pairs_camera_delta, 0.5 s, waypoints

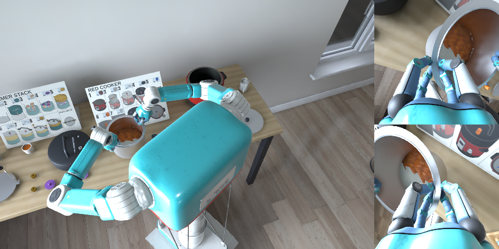R -255 -17 1481, -42 57 71, 90 22 37, 5, tips 0 -10 122, 9 0 123, 0 9 123, -9 0 123. L -371 95 1397, -2 21 98, -10 -97 21, 5, tips 0 8 122, 10 0 122, 0 -11 123, -7 0 122. Base. Camera 1356, -1 -59 -80

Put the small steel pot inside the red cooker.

R: position x=+19 y=-175 z=-68 rotation rx=-0.4 ry=-2.3 rz=-2.7 grip=-5 thumb thumb_x=+0 thumb_y=+22 thumb_z=-16 index index_x=-33 index_y=+0 index_z=-27 middle middle_x=-1 middle_y=-34 middle_z=-31 ring ring_x=+33 ring_y=+0 ring_z=-29 | L: position x=+26 y=-174 z=-74 rotation rx=+0.6 ry=-1.6 rz=-2.5 grip=-5 thumb thumb_x=+0 thumb_y=-21 thumb_z=-16 index index_x=-29 index_y=-1 index_z=-22 middle middle_x=-1 middle_y=+34 middle_z=-29 ring ring_x=+30 ring_y=-1 ring_z=-27 | base forward=+0 left=+0 turn_left=+0.0
